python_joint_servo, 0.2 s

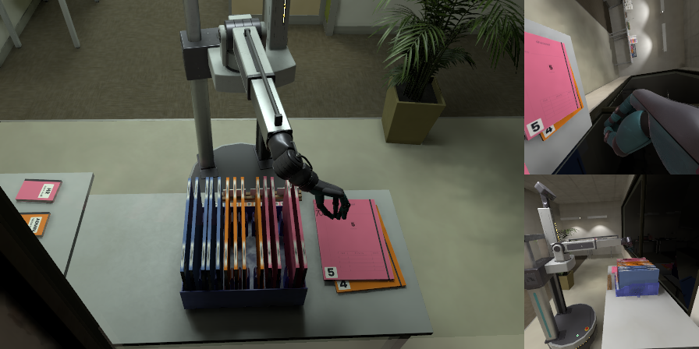R joints 2 91 245 -131 69 61, 867 112 315, 58 11 -80, -11 99 6, 0, tips 16 44 118, 21 57 122, 4 58 122, -12 69 120, -28 63 108. Torso joints 713. Base. Camera 1518 -305 1359, -63 18 -76, 24 97 3
arm.servo_j([0.029, 1.593, 0.245, -2.293, 1.196, 1.066])
arm.gripper.move(0.000)
arm.move_thumb(0.016, 0.044, 0.118)
arm.move_index(0.021, 0.057, 0.122)
arm.move_middle(0.004, 0.058, 0.122)
arm.move_ring(-0.012, 0.069, 0.120)
arm.move_little(-0.028, 0.063, 0.108)
torso.move(0.713)
base.move(0.000, 0.000, 0.000)

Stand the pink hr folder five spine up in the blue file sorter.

arm.servo_j([-0.009, 1.586, 0.251, -2.274, 1.153, 1.059])
arm.gripper.move(0.012)
arm.move_thumb(0.015, 0.034, 0.122)
arm.move_index(0.021, 0.061, 0.123)
arm.move_middle(0.004, 0.061, 0.123)
arm.move_ring(-0.012, 0.061, 0.120)
arm.move_little(-0.027, 0.063, 0.108)
